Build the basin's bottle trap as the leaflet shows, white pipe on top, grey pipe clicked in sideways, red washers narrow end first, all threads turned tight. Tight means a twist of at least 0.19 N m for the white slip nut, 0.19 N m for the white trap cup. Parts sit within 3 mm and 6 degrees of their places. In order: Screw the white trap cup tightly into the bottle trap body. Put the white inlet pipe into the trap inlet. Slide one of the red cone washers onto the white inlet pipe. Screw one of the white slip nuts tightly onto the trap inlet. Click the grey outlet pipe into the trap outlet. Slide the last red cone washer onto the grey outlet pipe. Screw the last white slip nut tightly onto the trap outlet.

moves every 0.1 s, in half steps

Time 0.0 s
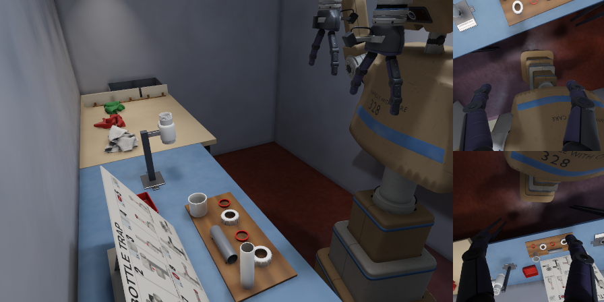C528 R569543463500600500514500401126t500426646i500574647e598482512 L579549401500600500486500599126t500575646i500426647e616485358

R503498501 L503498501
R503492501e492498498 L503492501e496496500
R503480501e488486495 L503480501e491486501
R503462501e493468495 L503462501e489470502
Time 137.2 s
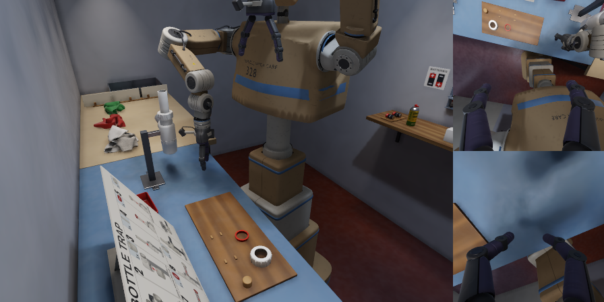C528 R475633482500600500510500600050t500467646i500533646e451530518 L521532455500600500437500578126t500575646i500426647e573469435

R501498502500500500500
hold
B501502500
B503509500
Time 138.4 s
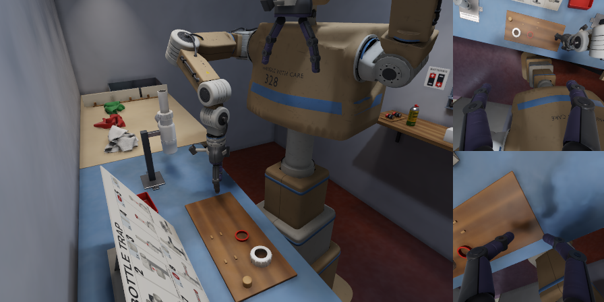C528 R489633446500600500510500600050t500467646i500533646e465530483 L535532419500600500437500578126t500575646i500426647e586469400

B523568500
B521566500
B519560500
B518554500
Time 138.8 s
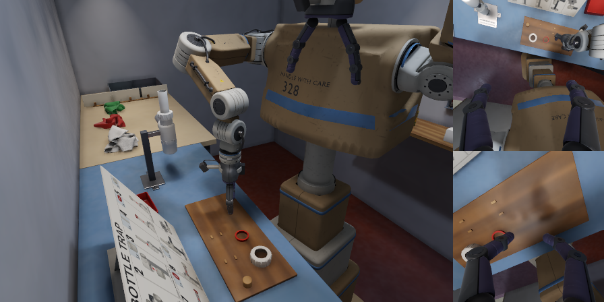C528 R500633417500600500510500600050t500467646i500533646e475530457 L546532389500600500437500578126t500575646i500426647e596469374

B516547500
B512537500
B509526500
B506516500
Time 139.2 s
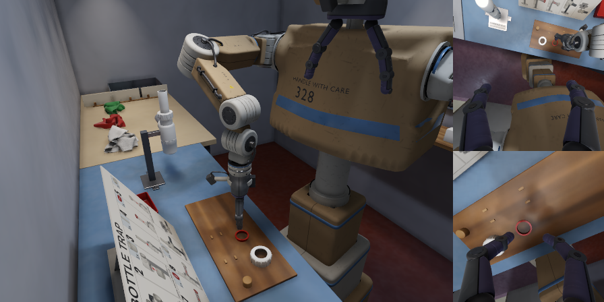C528 R505633403500600500510500600050t500467646i500533646e480530441 L551532376500600500437500578126t500575646i500426647e602469358

hold
hold
hold
hold
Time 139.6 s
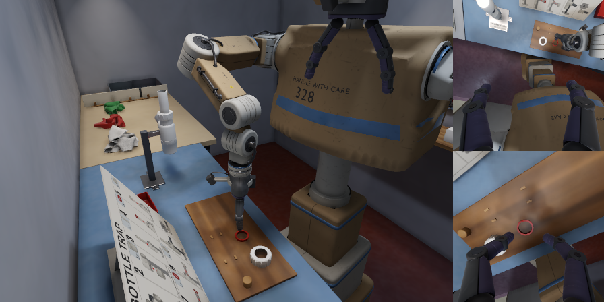C528 R505633403500600500510500600050t500467646i500533646e481530439 L551532376500600500437500578126t500575646i500426647e603469356

hold
hold
hold
hold
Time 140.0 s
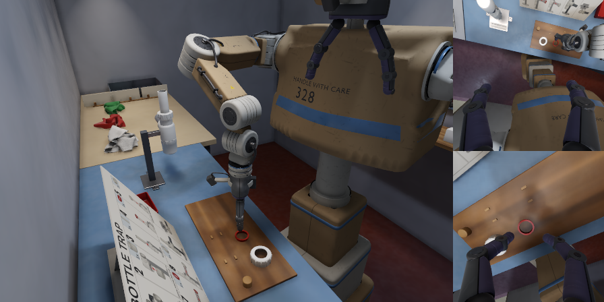C528 R505633402500600500510500600050t500467646i500533646e481530439 L551532375500600500437500578126t500575646i500426647e603469356

hold
hold
hold
hold
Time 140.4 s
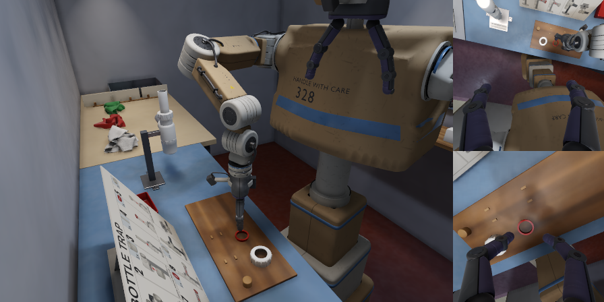C528 R505633403500600500510500600050t500467646i500533646e481530439 L551532375500600500437500578126t500575646i500426647e603469356

hold
hold
hold
hold
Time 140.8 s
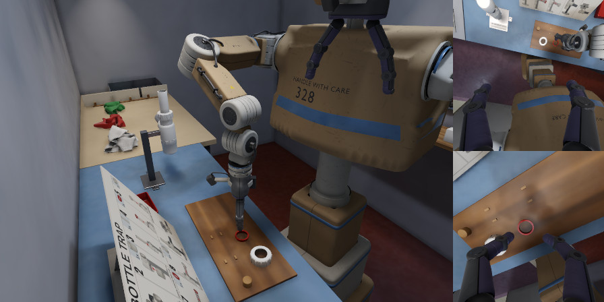C528 R505633403500600500510500600050t500467646i500533646e481530439 L551532375500600500437500578126t500575646i500426647e603469356

hold
hold
R500498504
hold
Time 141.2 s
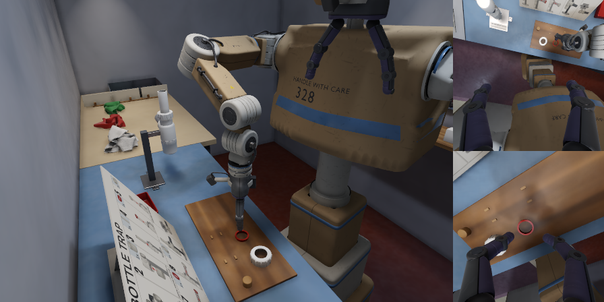C528 R505633403500600500510500600050t500467646i500533646e481530439 L551532375500600500437500578126t500575646i500426647e603469356

hold
hold
hold
hold
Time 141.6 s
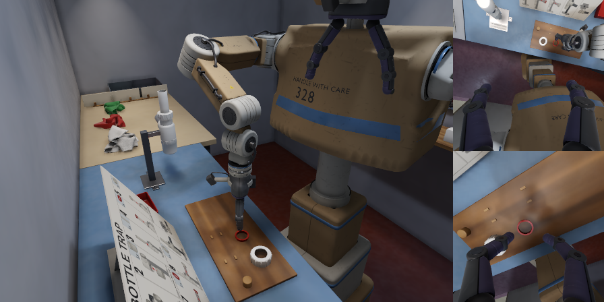C528 R505633403500600500510500600050t500467646i500533646e481530439 L551532375500600500437500578126t500575646i500426647e603469356

hold
R502508499
R504522495
R507538491
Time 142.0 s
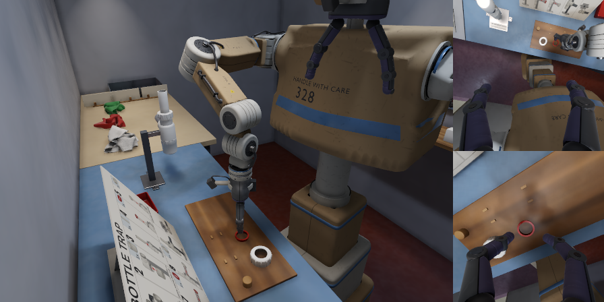C528 R505636402500600500510500600050t500467646i500533646e482532438 L551532375500600500437500578126t500575646i500426647e603469356

R507548491
R503546494
R502536499
R501522502
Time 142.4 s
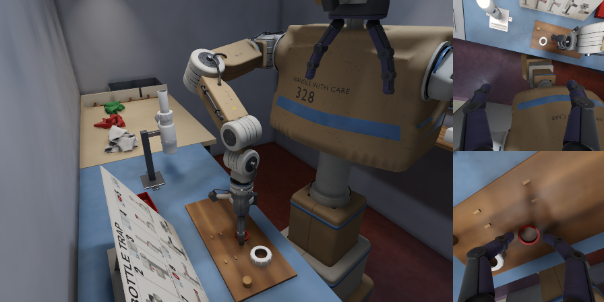C528 R506645401500600500510500600050t500467646i500533646e484539436 L551532375500600500437500578126t500575646i500426647e603469356

R502512503t500506500i500494500
R501504502t500512500i500488500
R501504502
Rt500504499i500495499
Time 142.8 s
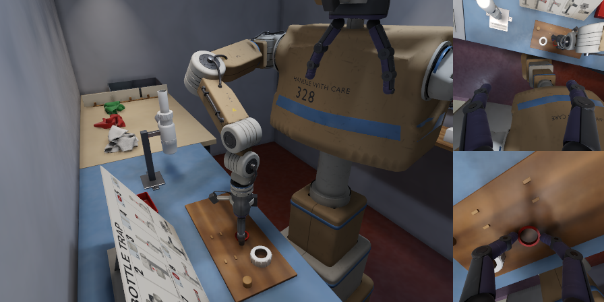C528 R506646400500600500510500600037t500474647i500527647e484541436 L551532375500600500437500578126t500575646i500426647e603469356

Rt500506498i500491498
Rt500509497i500487496
hold
Ri500487497
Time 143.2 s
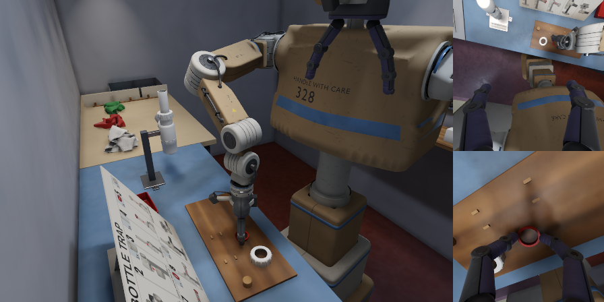C528 R506646400500600500510500600036t500474646i500526646e484541436 L551532375500600500437500578126t500575646i500426647e603469356

hold
hold
R500496504
R500486504
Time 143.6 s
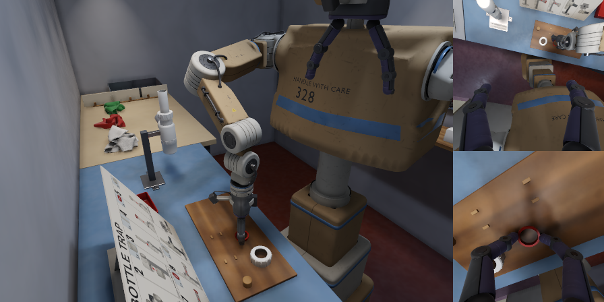C528 R506646401500600500510500600035t500474646i500526646e484541436 L551532375500600500437500578126t500575646i500426647e603469356

R502470503
R502454503
R501440502
R501432502
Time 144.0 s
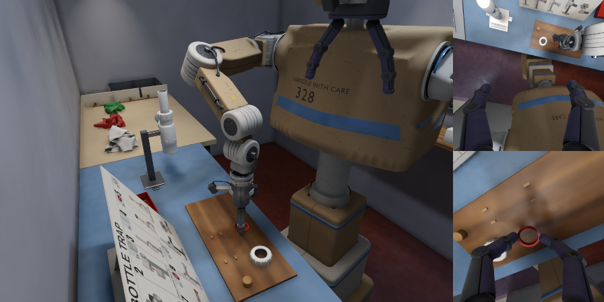C528 R506636401500600500510500600035t500474646i500526646e483535437 L551532375500600500437500578126t500575646i500426647e603469356

R503440501
R501458502
R501478502
hold
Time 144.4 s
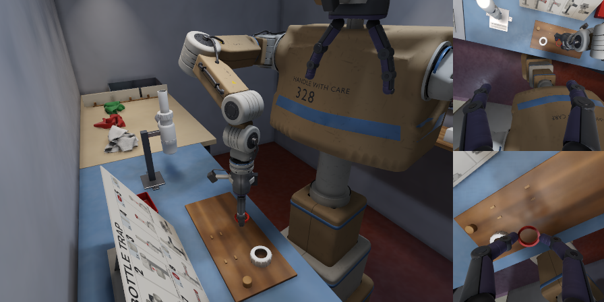C528 R506629401500600500510500600035t500474646i500526646e482529438 L551532375500600500437500578126t500575646i500426647e603469356

hold
hold
B499498500
B497492500
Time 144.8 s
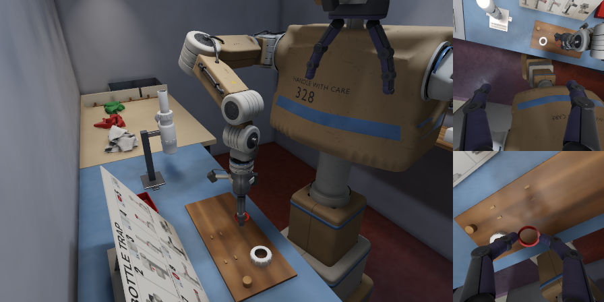C528 R506629401500600500510500600035t500474646i500526646e482529439 L551532375500600500437500578126t500575646i500426647e603469356

B495484500
B492475500
B489467500
B486459500
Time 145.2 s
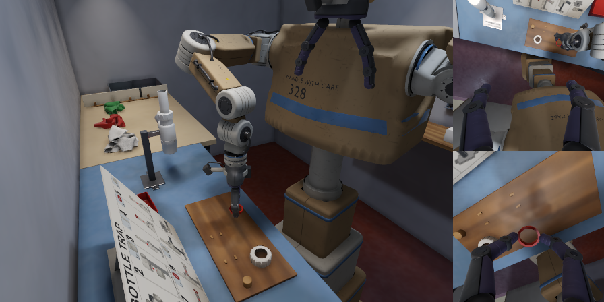C528 R501629412500600500510500600035t500474646i500526646e478529448 L547532387500600500437500578126t500575646i500426647e599469366

B484452500
B482446499
B481443499
B480440499
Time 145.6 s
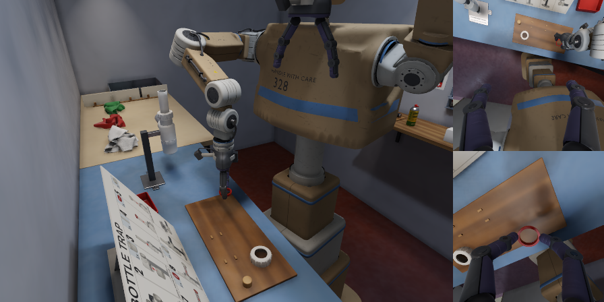C528 R494629431500600500510500600035t500474646i500526646e471529469 L540532405500600500437500578126t500575646i500426647e591469386

B480439500
B480439500
B480440500
B480443499
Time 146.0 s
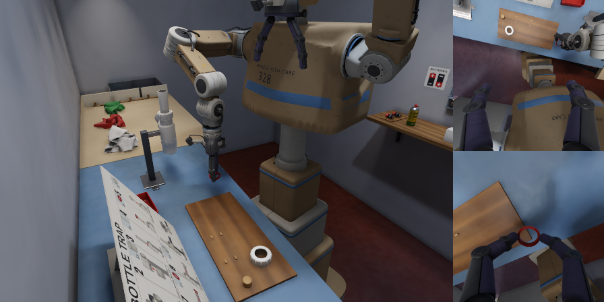C528 R485629455500600500510500600035t500474646i500526646e462529493 L531532430500600500437500578126t500575646i500426647e582469411

B482448499
B484453499
B487459500
B489467500
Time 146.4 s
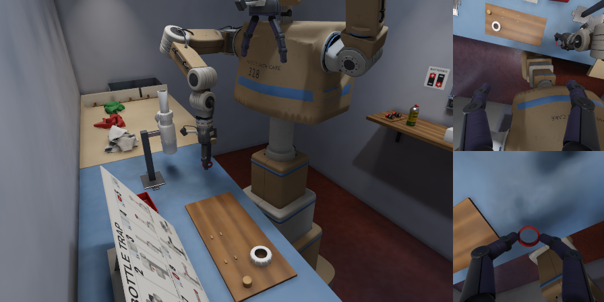C528 R477629477500600500510500599035t500474646i500526646e454529513 L522532451500600500437500578126t500575646i500426647e575469430

B492475500
B495484500
hold
hold
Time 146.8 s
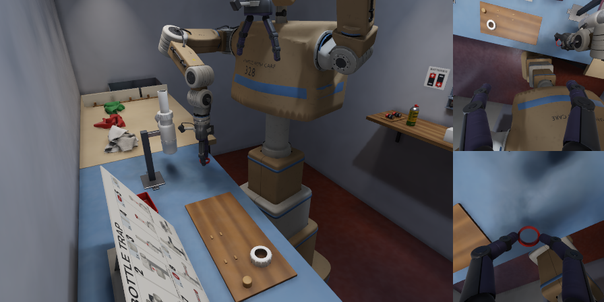C528 R475629482500600500510500599035t500474646i500526646e452529520 L520532457500600500437500578126t500575646i500426647e572470437

hold
hold
hold
hold
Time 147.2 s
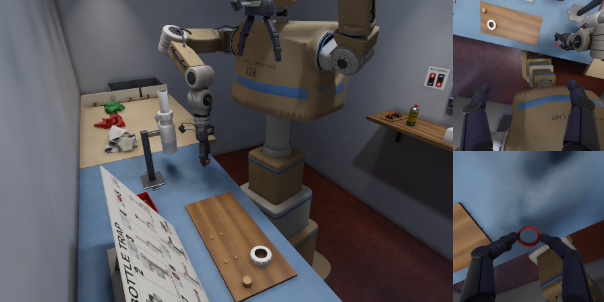C528 R475629482500600500510500599035t500474646i500526646e452529520 L521532456500600500437500578126t500575646i500426647e572469437

R502498511491492496500
R505498516480480493500
R508500525465468488500
R510500533452460486500
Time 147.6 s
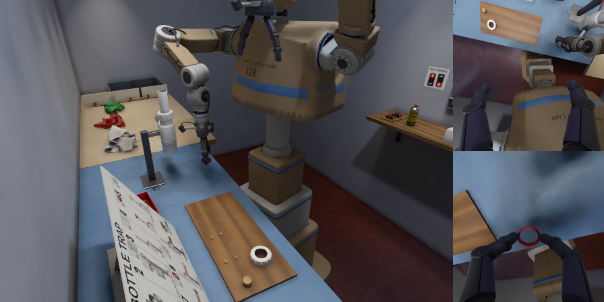C528 R476629484507598483494517598035t500474646i500526646e445529528 L521532456500600500437500578126t500575646i500426647e572469437

R512500540445456488500
R511500542441456490500
R503496552441462490500
R491492563440472489500
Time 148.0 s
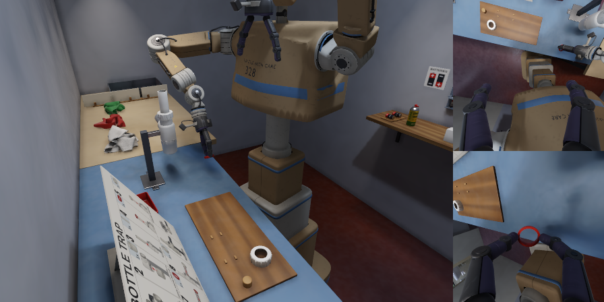C528 R478629493523584450471554579035t500474646i500526646e430539558 L520532456500600500437500578126t500575646i500426647e572469437

R473484581443484485500e509566745
R457478597442494481500e548548745
R445472608442500476500e573520708
R441470609441500474500
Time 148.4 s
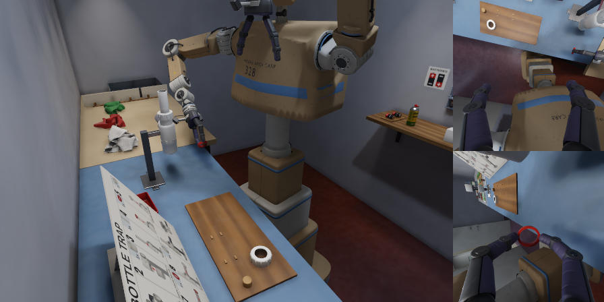C528 R469624512534554423478584550035t500474646i500526646e438549604 L520532457500600500437500578126t500575646i500426647e572469437

R438466599447500477500
R432460591453500479500
R425454581456500480500
R416448579458498480500
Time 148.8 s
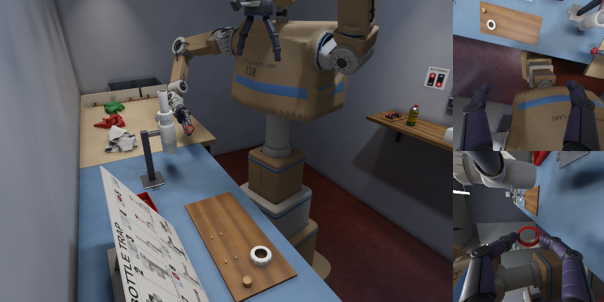C528 R454615529539522411491598520035t500474646i500526646e447547618 L520532457500600500437500578126t500575646i500426647e572470437

R419450568465498484500
R425452558469498486500
R432462535477498488500
R437474507487498494500
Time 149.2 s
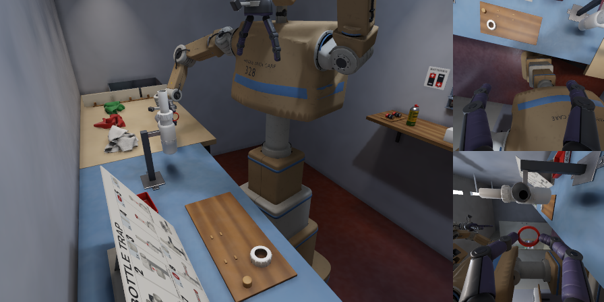C528 R438606539541502409499600501035t500474646i500526646e448556617 L520532457500600500437500578126t500575646i500426647e572470437

R434480483
R434482471
R440484473
R456488480
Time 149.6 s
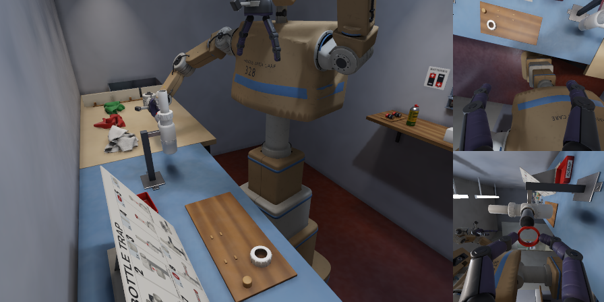C528 R424603535541500409499600500035t500474646i500526646e447565610 L520532457500600500437500578126t500575646i500426647e572470437

R474492487
R491494493
hold
hold
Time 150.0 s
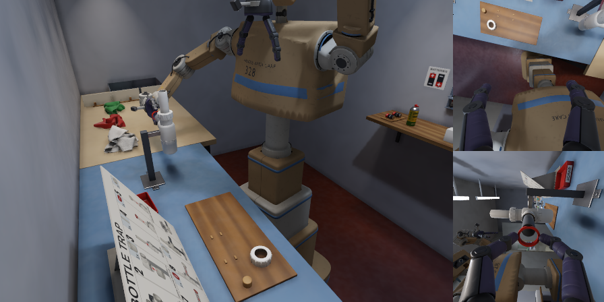C528 R422602534541500409500600500035t500474646i500526646e446567607 L520532457500600500437500578126t500575646i500426647e572469437

hold
hold
hold
R506496499
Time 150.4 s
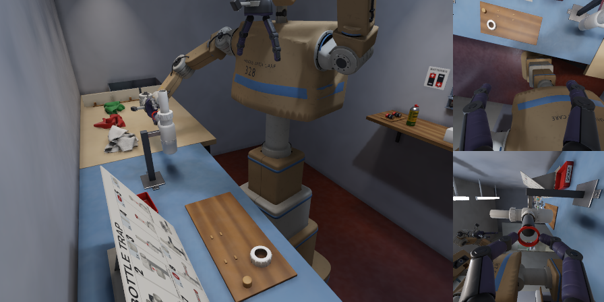C528 R422602534541500409500600500035t500474646i500526646e446567607 L520532457500600500437500578126t500575646i500426647e572469437

hold
hold
hold
hold
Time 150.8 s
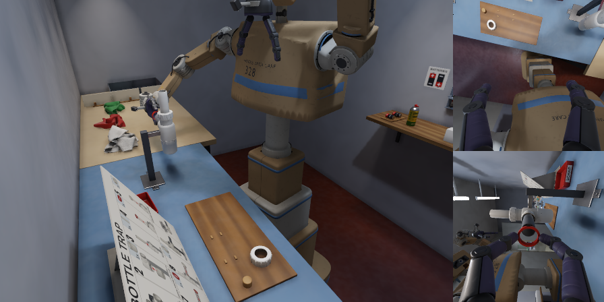C528 R422602533541500409500600500035t500474646i500526646e446567608 L520532457500600500437500578126t500575646i500426647e572469437

hold
hold
R508496490500498500500
R511496484
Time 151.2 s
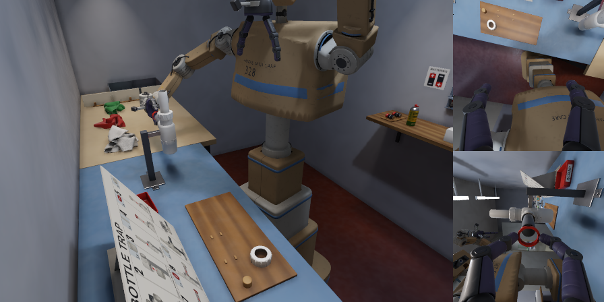C528 R422602533541500409500600500035t500474646i500526646e446567607 L520532457500600500437500578126t500575646i500426647e572469437

R515494478
R513494479
R512494481501498502500
R511496484
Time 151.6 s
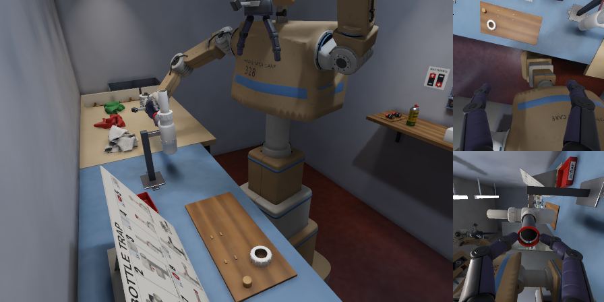C528 R424602528543500410499600500035t500474646i500526646e444565606 L520532457500600500437500578126t500575646i500426647e572469437

R512496481
R515496478
R519496468
R524496458
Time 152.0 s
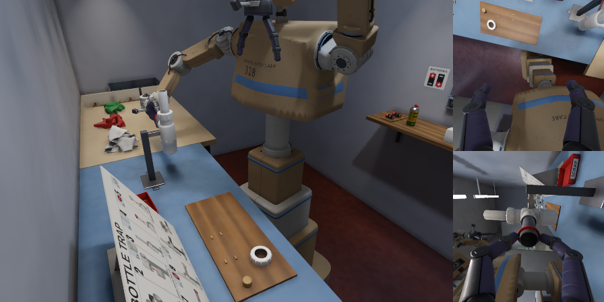C528 R427602523543500410499600500035t500474646i500526646e442563605 L520532457500600500437500578126t500575646i500426647e572469437

R526496453
R526496453
R526498453
R525498455
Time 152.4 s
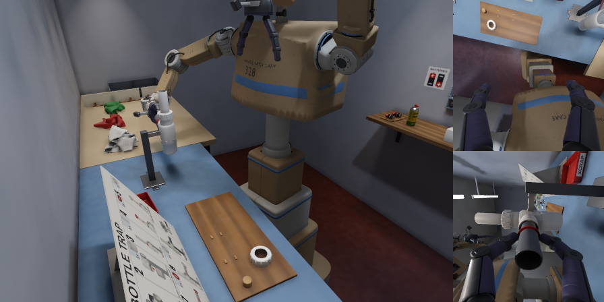C528 R432602513543500410499600500035t500474646i500526646e439560601 L520532457500600500437500578126t500575646i500426647e572469437

R523496464
R517496474
R512496481
hold
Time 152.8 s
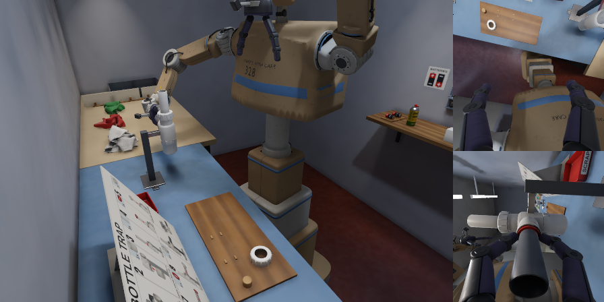C528 R434602508543500410499600500035t500474646i500526646e438558599 L520532457500600500437500578126t500575646i500426647e572469437

R506496494
R505496497
hold
hold
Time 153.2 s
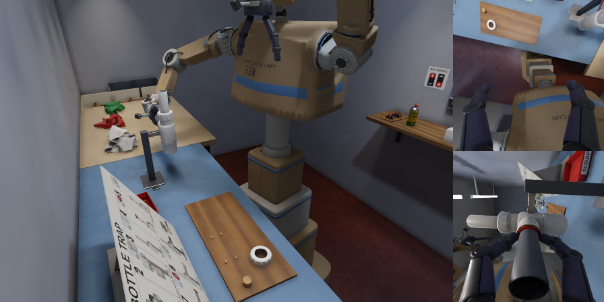C528 R434602508543500410499600500035t500474646i500526646e438558599 L520532457500600500437500578126t500575646i500426647e572469437

R505496497t500504499i500494499
R507496496t500501500i500499500
Rt500498500i500502500
R505496497t500496500i500504500
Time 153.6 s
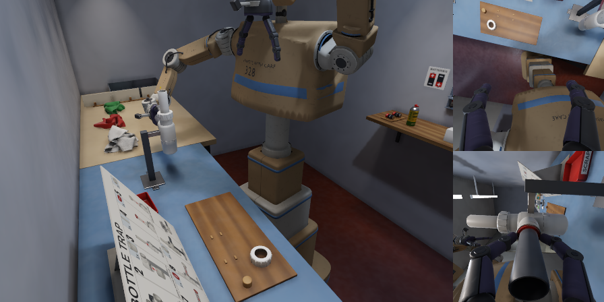C528 R434602508543500409499600500038t500473646i500527646e438558599 L520532457500600500437500578126t500575646i500426647e572469437

R502496503t500489500i500511500
R501496513t500484500i500516500
R514498529t500489500i500511500
R534500538t500496500i500505500
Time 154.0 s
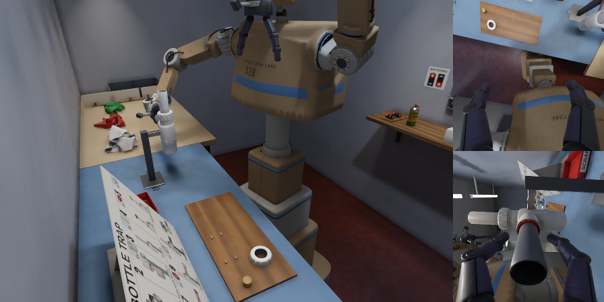C528 R436602512543500410499600500067t500458646i500541646e438558600 L520532457500600500437500578126t500575646i500426647e572469437

R563502540502502499500
R584508537505500501500e516472546
R592524523517500506500e518464550
R595542507531500514500e519468544
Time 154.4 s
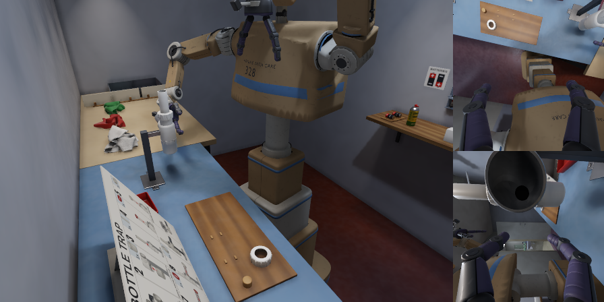C528 R451606518541508409497600508066t500458646i500541646e442552610 L520532457500600500437500578126t500575646i500426647e572470437

R595558493544500520500e513472530
R594566482554498524500
R582558461557496527500
R566546443556496525500
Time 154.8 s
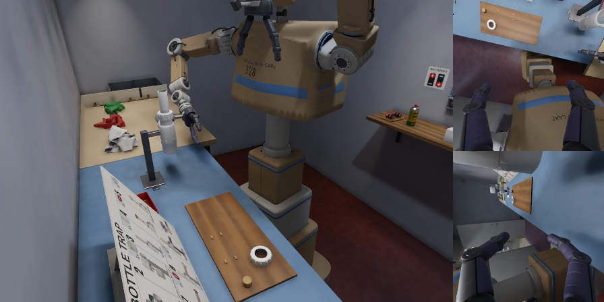C528 R469620512538546419482589542066t500458646i500541646e442548611 L520532457500600500437500578126t500575646i500426647e572469437

R555536424556498525500
R550532415557500527500
R543526412558500528500e448478285
R534522420557500529500e476450257
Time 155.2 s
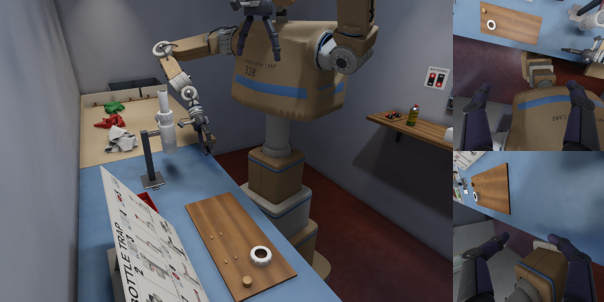C528 R478628496527579445468562572066t500458646i500541646e431548581 L520532457500600500437500578126t500575646i500426647e572469437

R517514434557500529500
R498508453558502528500
R487504466558502528500
R484502472556502528500
